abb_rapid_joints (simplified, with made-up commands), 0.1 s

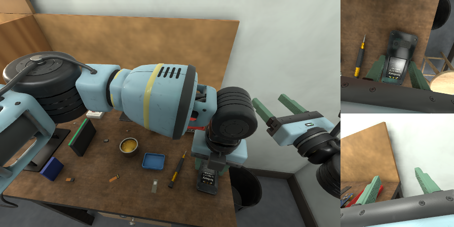R joints 114 68 -98 132 -26 -46 -75, 580 -217 146, 94 34 1, 34 -94 0, 76. L joints 129 3 -96 97 93 -84 86, 430 -70 20, 0 0 -100, -13 -99 0, 52. Torso joints 267. Base. Head 8 45. Camera 236 11 410, 70 10 -71, 14 -99 0
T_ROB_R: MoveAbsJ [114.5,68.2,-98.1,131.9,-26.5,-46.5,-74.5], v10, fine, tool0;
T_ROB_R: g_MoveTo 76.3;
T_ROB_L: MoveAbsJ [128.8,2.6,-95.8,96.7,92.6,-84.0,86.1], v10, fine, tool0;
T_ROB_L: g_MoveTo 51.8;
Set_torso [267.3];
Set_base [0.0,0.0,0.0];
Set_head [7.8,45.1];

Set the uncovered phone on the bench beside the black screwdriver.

T_ROB_L: MoveAbsJ [128.6,2.6,-95.9,96.7,92.4,-83.8,86.1], v20, fine, tool0;
T_ROB_L: g_MoveTo 68.8;
